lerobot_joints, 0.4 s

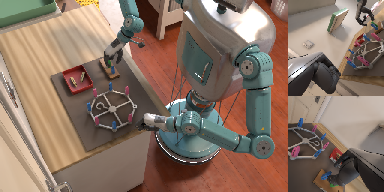R joints 100 59 -110 134 37 -72 89, 454 -214 111, 4 0 -100, 100 -1 4, 18, tips 15 24 125, 15 70 125, 6 44 74. L joints 26 49 -28 124 43 -42 4, 512 168 131, 44 -21 -87, -63 61 -47, 0, tips 21 -44 80, 17 -48 124, 6 -44 74. Torso joints 279. Base. Camera 844 666 1245, -31 -47 -82, -87 48 6
{"right_j1.pos": 99.9, "right_j2.pos": 58.8, "right_j3.pos": -109.5, "right_j4.pos": 134.4, "right_j5.pos": 36.5, "right_j6.pos": -71.6, "right_j7.pos": 89.1, "right_grip.pos": 19, "right_thumb_x.pos": 15.0, "right_thumb_y.pos": 23.7, "right_thumb_z.pos": 124.6, "right_index_x.pos": 15.3, "right_index_y.pos": 69.8, "right_index_z.pos": 125.1, "right_middle_x.pos": 6.4, "right_middle_y.pos": 43.7, "right_middle_z.pos": 74.2, "left_j1.pos": 26.4, "left_j2.pos": 49.4, "left_j3.pos": -28.0, "left_j4.pos": 124.0, "left_j5.pos": 42.7, "left_j6.pos": -42.0, "left_j7.pos": 4.1, "left_grip.pos": 0, "left_thumb_x.pos": 21.4, "left_thumb_y.pos": -44.3, "left_thumb_z.pos": 80.1, "left_index_x.pos": 17.2, "left_index_y.pos": -47.5, "left_index_z.pos": 124.4, "left_middle_x.pos": 6.0, "left_middle_y.pos": -43.6, "left_middle_z.pos": 74.4, "t1.pos": 279.1, "forward.pos": 0.0, "left.pos": 0.0, "turn_left.pos": 0.0}

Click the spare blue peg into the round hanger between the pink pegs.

{"right_j1.pos": 99.5, "right_j2.pos": 59.6, "right_j3.pos": -109.8, "right_j4.pos": 134.6, "right_j5.pos": 36.0, "right_j6.pos": -71.2, "right_j7.pos": 88.8, "right_grip.pos": 18, "right_thumb_x.pos": 15.0, "right_thumb_y.pos": 23.7, "right_thumb_z.pos": 124.7, "right_index_x.pos": 15.2, "right_index_y.pos": 69.4, "right_index_z.pos": 125.1, "right_middle_x.pos": 6.3, "right_middle_y.pos": 44.0, "right_middle_z.pos": 74.6, "left_j1.pos": 26.4, "left_j2.pos": 49.4, "left_j3.pos": -28.0, "left_j4.pos": 124.0, "left_j5.pos": 42.6, "left_j6.pos": -42.1, "left_j7.pos": 4.1, "left_grip.pos": 0, "left_thumb_x.pos": 21.4, "left_thumb_y.pos": -44.4, "left_thumb_z.pos": 80.1, "left_index_x.pos": 16.7, "left_index_y.pos": -47.4, "left_index_z.pos": 124.3, "left_middle_x.pos": 6.3, "left_middle_y.pos": -43.4, "left_middle_z.pos": 75.0, "t1.pos": 279.1, "forward.pos": 0.0, "left.pos": 0.0, "turn_left.pos": 0.0}
